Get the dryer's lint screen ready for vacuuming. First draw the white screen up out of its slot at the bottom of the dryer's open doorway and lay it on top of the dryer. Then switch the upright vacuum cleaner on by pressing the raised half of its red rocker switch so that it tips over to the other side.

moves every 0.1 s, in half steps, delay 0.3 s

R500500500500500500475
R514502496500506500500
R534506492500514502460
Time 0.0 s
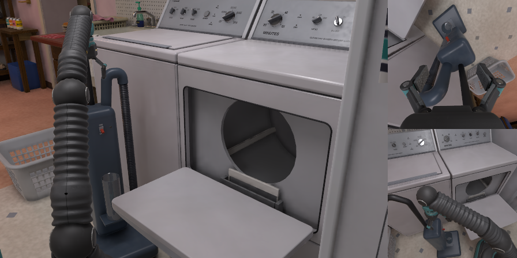C523 R399584592500600501400500499096e408576509

R560514488502522502460
R578522486502530502460
R586528484502536502473
R586532486502538502500
R584536484504536502500
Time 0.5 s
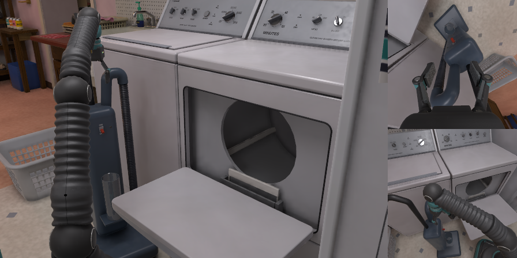C523 R410587589499600501401499514052e413571502

R584538484504536502500
R582538484504538500500
R582542486504538500500
R582542482504536500500
R582542480504536502500
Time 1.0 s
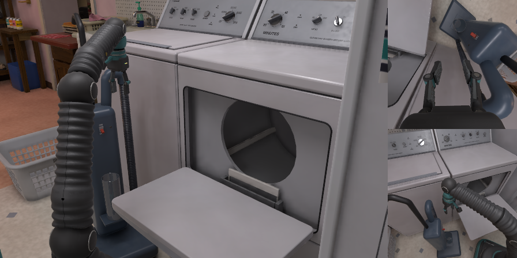C523 R433597585497600505412496547046e420567491

R580542480504536500500
R578546480504536500500
R578546478506538500500
R578546478506538500500
R578546478506536500500
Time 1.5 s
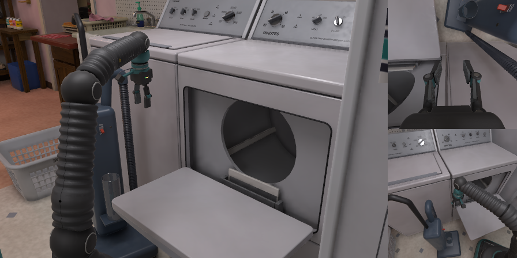C523 R454609580498600509432492573046e425564485

R578548476506536500500
R578548474506536500500
R578548474506536500500
R576548474506536500500
R576548472506536500500
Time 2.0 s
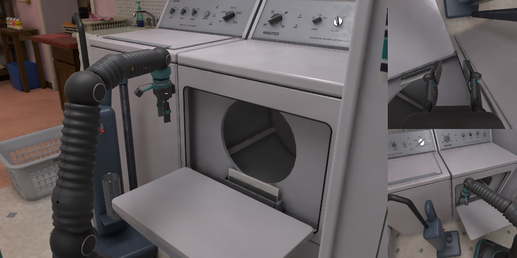C523 R475621574501599515460487591046e429564480

R576550472506536500500
R576550472506538500500
R576550470506538500500
R576548470508536500500
R576550470508536498500
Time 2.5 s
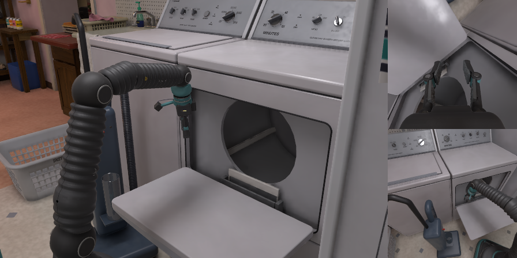C523 R495634567506598519492481598046e435564479

R574550470506536498500
R574550468506536500500
R574550466508536500500
R576552466508536498500
R576550468508536498500
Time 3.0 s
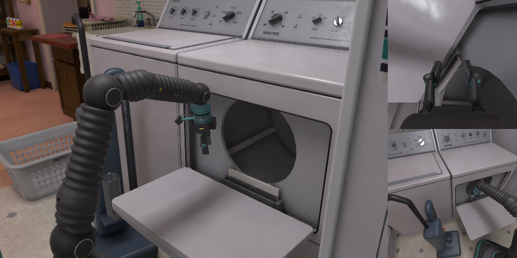C523 R515648559512597522525475594046e442566480

R578548472508536500500
R582546474508536500500
R580540480508534500500
R570528486506528498500
R556520492504522498500
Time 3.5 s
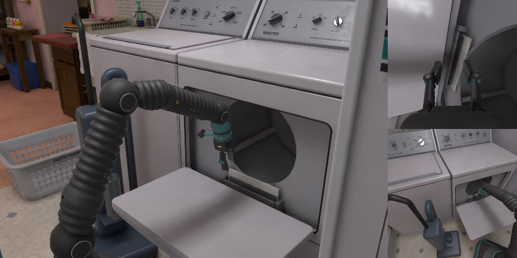C523 R536661551520595524554469578046e453571482

R542512496504516498500
R524508498502508500500
R508502500
hold
R500500500
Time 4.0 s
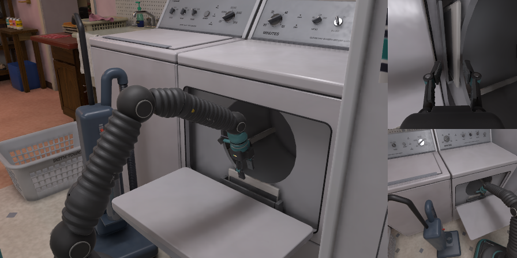C523 R550666548524594524567466566046e461576484

hold
R504508504496500504500
R512522512492500508500
R518534518488500512500
R520540520486500512500
R514538514488500512500
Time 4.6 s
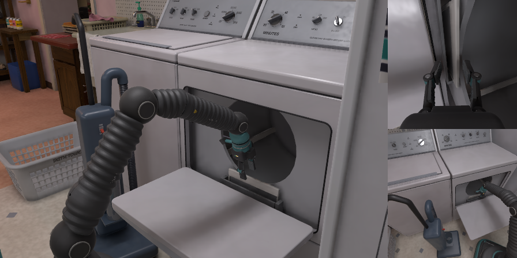C523 R551668550521595521568470567046e464578486

R506534506492500508500
R498524496496500504500
R490518490498500502500
R490508490
hold
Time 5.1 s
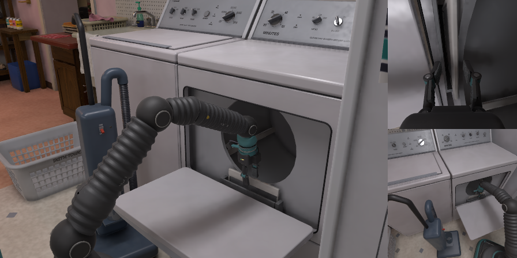C523 R553677552513598513570482569046e472586493

R498500498
R500500500500500500460
R500500500500500500460
R500500500500500500460
hold
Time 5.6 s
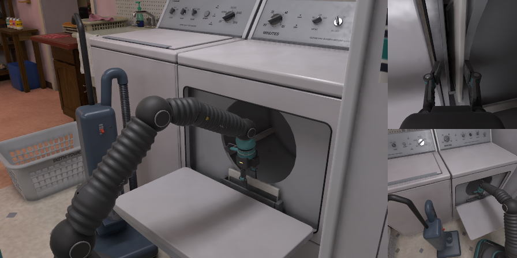C523 R552678551513598512570482569046e471586492

hold
R500500500500500500462
hold
hold
R500498500500500500500
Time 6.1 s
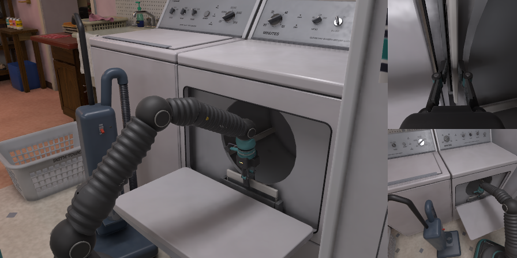C523 R552679551512598512570482569010e471586492

hold
hold
R498488500502500498500
R496476496504500496500
R492460492506500494500
R490452488508500490500
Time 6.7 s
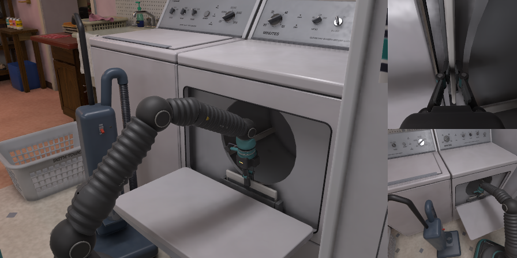C523 R552678551512599512570483569009e471585492

R484444486512500488500
R480440482514500486500
R478434478514500486500
R474434474514500486500
R470432472514500488500
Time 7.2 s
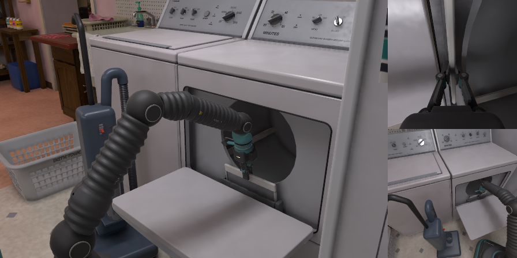C523 R549667548519596519568473568009e462576484

R470434470512500488500
R476444474508500490500
R480458480506500494500
R490476490
hold
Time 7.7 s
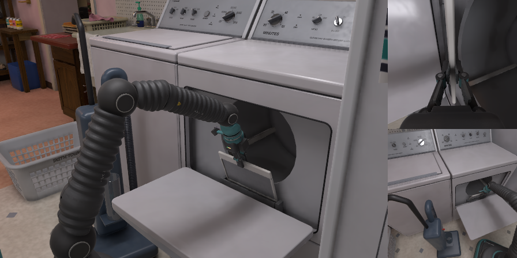C523 R542650541531590530564457563009e446566473

hold
hold
hold
R498490500e498490500
R498472500e498472500
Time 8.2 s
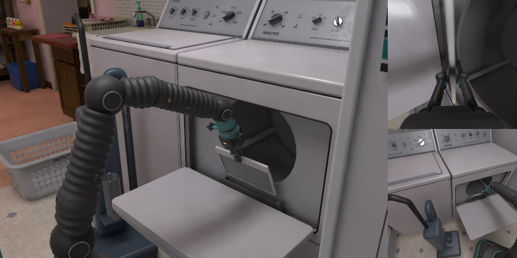C523 R540646539532589532563455563009e444565471

R500458500e500458500
R500454500e500454500
R500460500e500456500
R500470500e500468500
hold
hold
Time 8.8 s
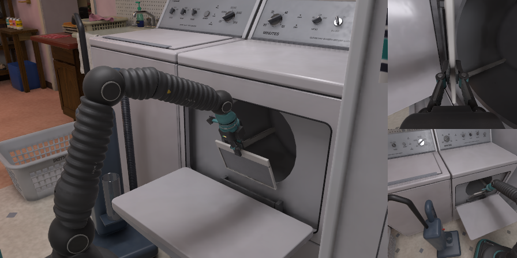C523 R540637539532589532563455563009e444555471

hold
hold
hold
R488478494502500498500
R474456486504500496500
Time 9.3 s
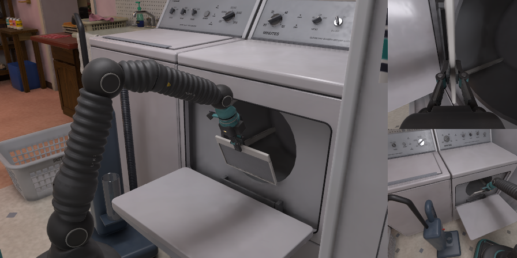C523 R540635539532589532563455563009e444554471

R460430478506500494500
R452418476506500492500
R448408474508500492500
R448406474508500492500
R450406476508500492500
R450406478508500492500
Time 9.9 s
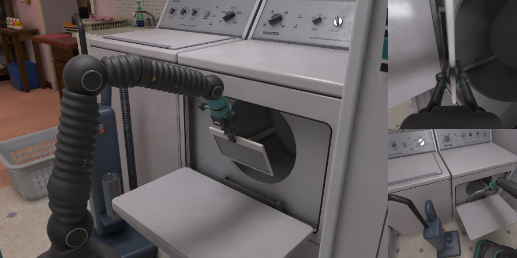C523 R531619535537586536561449561009e429549461

R452406482508500492500
R454404484508500492500
R456402488508500492500
R456400490510500492500
R458398496510500490500
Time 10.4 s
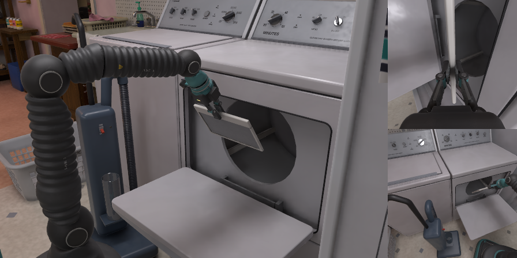C523 R518595529543580542557440556009e411547450

R462398500510500490500
R466398502510500490500
R468396502510500490500
R472396506512500488500
R478396510514500486500
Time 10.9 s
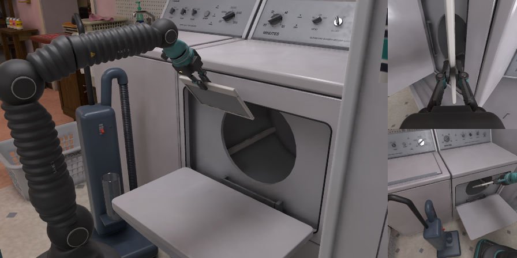C523 R507568527549573548552431551009e402548443

R490398524516500484500
R508404538518500482500
R532428560520498480500
R552456574520498480500
R566486584518500482500
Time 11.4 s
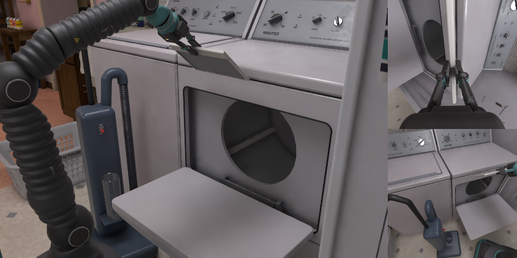C523 R502541531557560556543420542009e403548443

R570506584514500486500
R572520582510500490500
R572526580508500492500
R572530578506500494500
R568532574504500496500
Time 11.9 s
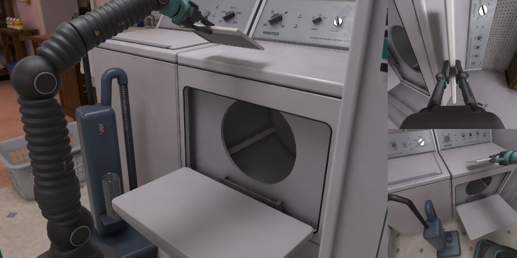C523 R516534550564543563530410530009e416547454

R562536566
R554536556502500498500
R542530542502500498500
R530524532
R520516520
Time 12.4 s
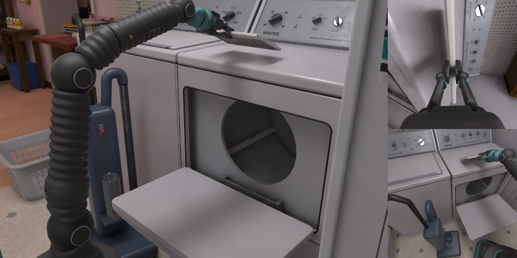C523 R534542570566539565528408527009e431550469

R514514514500500500539
R506506506
hold
hold
hold
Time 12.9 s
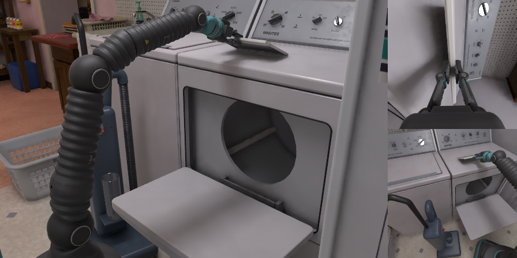C523 R540547576566538565527407526009e436552473

hold
hold
hold
R500502500498500502500
R504516504490500510500
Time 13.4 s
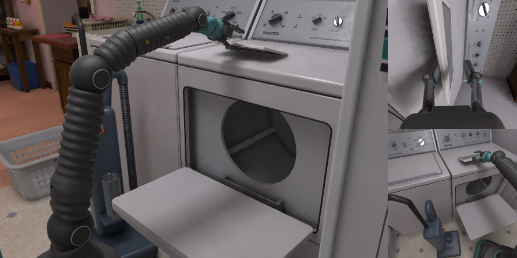C523 R540547576566538565527407526048e436552473

R510528510480500520500
R512530512474500526500
R508524508472500528500
R504516504474500526500
R500510500476500526500
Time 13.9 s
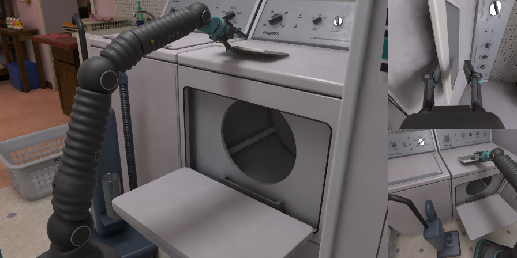C523 R542552578560553559538415537048e443555480

R490506490478500522500
R480504480482500516500
R468498470486500514500
R464496466488500514500
R476500476492500510500
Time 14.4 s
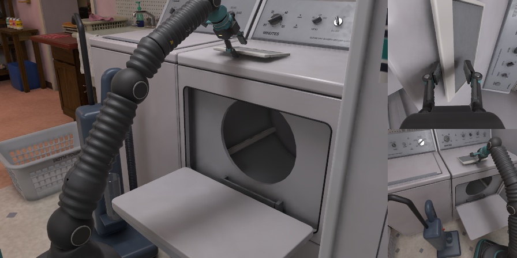C523 R540555576547575546554434553048e457566494

R490500488
hold
R500498500
hold
hold
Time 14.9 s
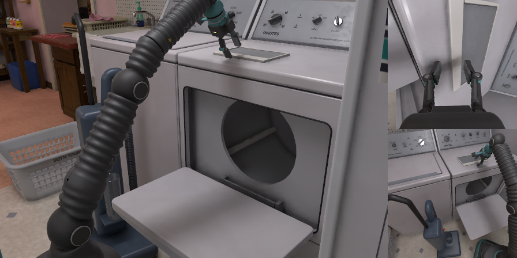C523 R535554571542581541558441557048e456566493

R480490492500502504500
R456482482502504510500
R426476472504508518500
R410482468504510526500
R402496472504510532500
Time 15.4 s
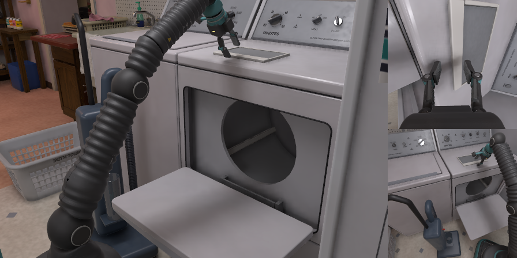C523 R531552570540582541560443555048e454564492

R406514480502512534500
R414534490502512536500
R422546498500512536476
R428554502500512538500
R432558506500512538460
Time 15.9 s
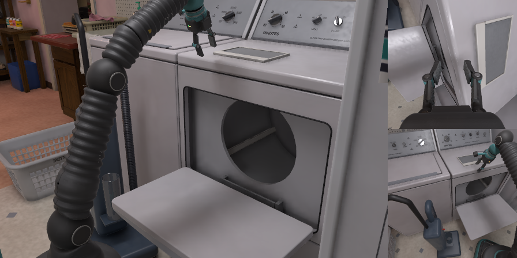C523 R508554564521589541579460546048e441555481

R434562508500514536460
R436566512498512536460
R436566512498512536466
R438566514498512536500
R436566512498514534500
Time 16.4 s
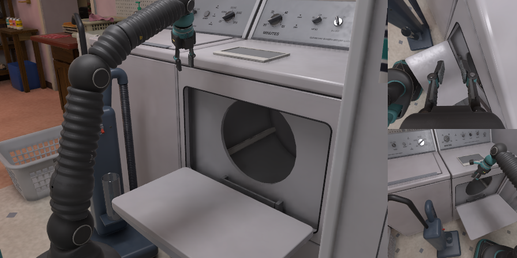C523 R489569566496592540593489536016e433552474

R438568512498514534500
R436566512498514536500
R436566512498514536500
R436566512498514534500
R436564512498514534500
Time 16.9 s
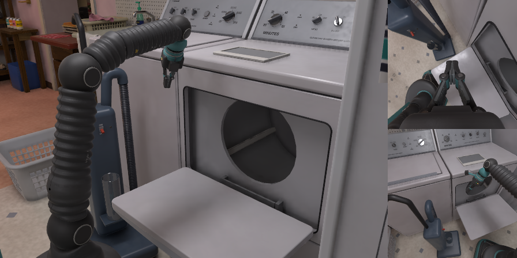C523 R473587569472587541595520524000e429550471

R436564514496514534500
R436564514496514534500
R436562512496516534500
R434562510496516534500
R434562512496516534500
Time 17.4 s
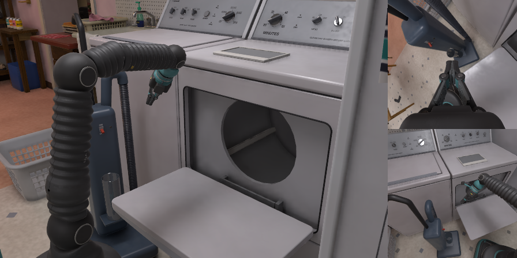C523 R456605573452576543587549511000e427550470

R436562512496516534500
R434560512494516532500
R434560510494516532500
R434560510494516532500
R434560510494516532500
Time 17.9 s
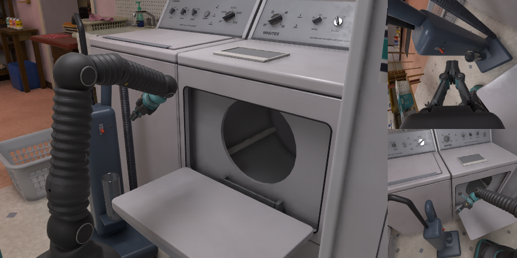C523 R438621576437561549568573496000e427550472

R434558510492518532500
R436556508492518532500
R444548506492516528500
R454540506494512522500
R466528504496508516500
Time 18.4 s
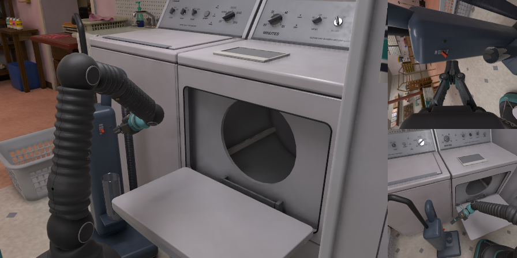C523 R420637579430545556543589482000e427552478

R476520502496506510500
R488508500
hold
R500500500500500500500
hold
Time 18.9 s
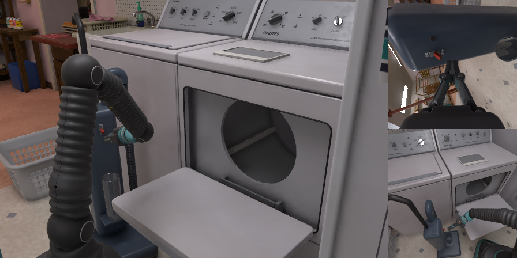C523 R412644580429538560529593476000e427553483

R500500502
R494504512
R488508524500498500500
R484508530
R484504530
R486498522
R492494514
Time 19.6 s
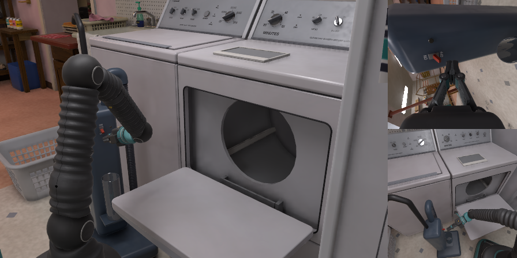C523 R411645583429538559529593476000e427554487

R496486506
R500484502
R502480498
R502478498
R502476498
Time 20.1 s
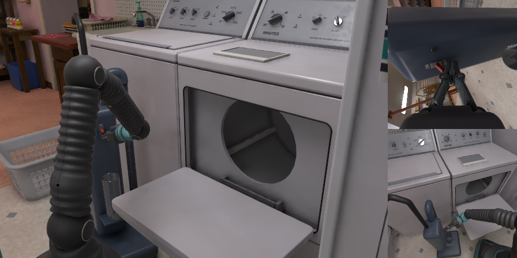C523 R408644587429538559529593476000e426554487

R500480500
R500490498
R504494494
R512494480
R522492464498500498540
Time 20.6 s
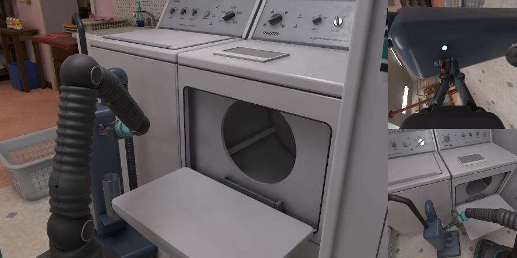C523 R408639587429538559529593476000e426553484

R530488448492500492540
R536482440490500486540
R534478444488500484540
R528480452488500486540
R520484466490500490540
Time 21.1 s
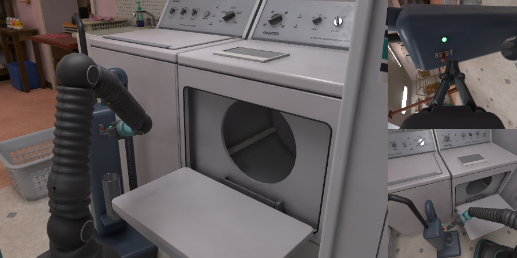C523 R413637578430542558533591473000e424550474

R512490478494500494540
R506496490498500498540
R502498498498500500529
hold
hold
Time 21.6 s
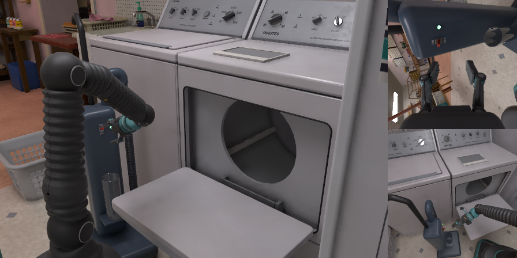C523 R419633568435553555540585466076e421548465

hold
hold
hold
hold
hold
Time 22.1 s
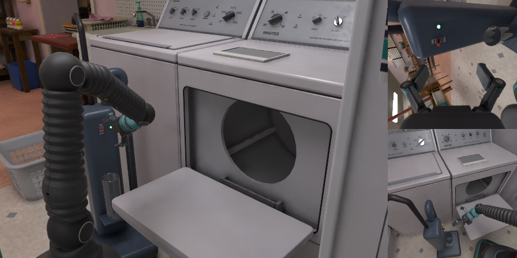C523 R419633569435553554540585466096e421548465

hold
hold
hold
hold
hold
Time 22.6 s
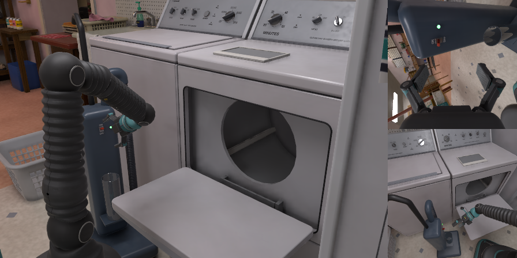C523 R419633569435553554540585466096e421548465

done
